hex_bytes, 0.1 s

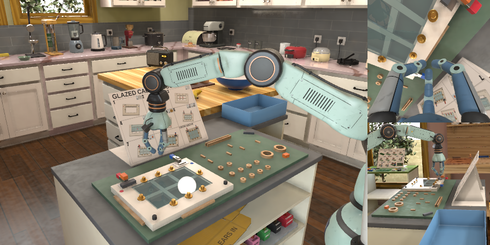R -90 474 982, -1 100 1, -64 -1 77, 13, tips 0 -14 146, 13 8 146, -12 7 146. Base. Camera 586, 0 35 94, 100 0 0

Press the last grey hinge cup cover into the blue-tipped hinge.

800800800800800800E878008008008008008008008008008007AE7FE
